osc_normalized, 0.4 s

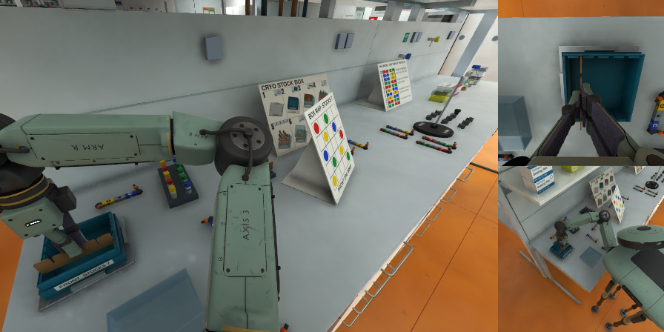R 590 222 81, 0 0 -100, 97 24 0, 1. Base. Camera 238 -32 452, 76 -30 -57, -36 -93 0

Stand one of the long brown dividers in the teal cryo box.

[0.000, 0.000, -0.059, 0.000, 0.000, 0.000, 1.00, 0.000, 0.000, 0.000]
